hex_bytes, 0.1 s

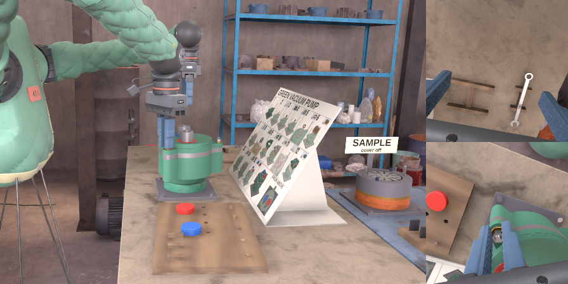R -107 241 1051, 1 100 0, -67 1 74, 13. L -80 182 1444, 0 100 0, -17 0 99, 110. Camera 389, 1 22 98, 100 -3 0

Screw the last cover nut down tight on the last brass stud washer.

7FB80C8007F680BA72ED1800800800800800800000
